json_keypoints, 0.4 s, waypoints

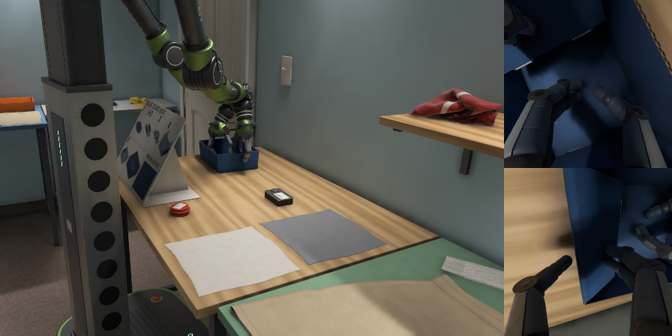R 484 20 60, 4 20 -98, 22 95 21, 49, tips 0 -32 145, 12 34 147, -12 33 146. L 479 151 23, -18 -42 -89, -72 67 -17, 13, tips 0 16 145, 12 -15 146, -12 -15 146. Base. Camera -481 -1243 537, 60 74 -32, 78 -62 3
{"right": {"points": [479.2, -4.4, 177.3, 477.0, -13.0, 52.8, 491.8, 52.4, 66.9], "thumb": [0.0, -32.2, 144.8], "index": [11.5, 33.6, 146.5], "middle": [-11.5, 33.3, 146.4]}, "left": {"points": [500.5, 200.6, 129.6, 467.1, 161.9, 19.7, 491.2, 139.6, 25.3], "thumb": [0.0, 15.8, 145.0], "index": [11.5, -14.6, 146.4], "middle": [-11.5, -14.7, 146.3]}, "base": [0.0, 0.0, 0.000]}

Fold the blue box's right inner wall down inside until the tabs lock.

{"right": {"points": [483.4, 13.5, 166.2, 478.7, -6.5, 44.6, 491.2, 48.5, 48.2], "thumb": [0.0, -26.8, 144.7], "index": [11.5, 27.6, 145.7], "middle": [-11.5, 26.8, 145.9]}, "left": {"points": [497.3, 201.5, 122.1, 459.4, 167.3, 11.0, 493.3, 135.7, 19.1], "thumb": [0.0, 29.4, 149.2], "index": [11.5, -14.6, 145.9], "middle": [-11.5, -14.8, 146.2]}, "base": [0.0, 0.1, 0.000]}
